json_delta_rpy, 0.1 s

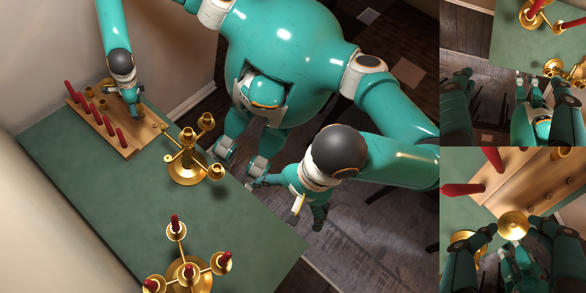R 349 -357 148, -3 -1 -100, -72 -69 3, 50, tips 0 -34 145, 12 33 146, -12 33 146. L 489 208 442, 0 0 -100, 0 -100 0, 126, tips 0 75 145, 12 -74 147, -12 -74 147. Base. Camera 746 138 1014, -44 -17 -88, -52 85 10

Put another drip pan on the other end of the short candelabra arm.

{"right": {"position": {"x": 5.2, "y": 11.2, "z": 6.2}, "rotation": {"roll": -0.1, "pitch": 0.0, "yaw": 4.0}, "grip": 0.28}}
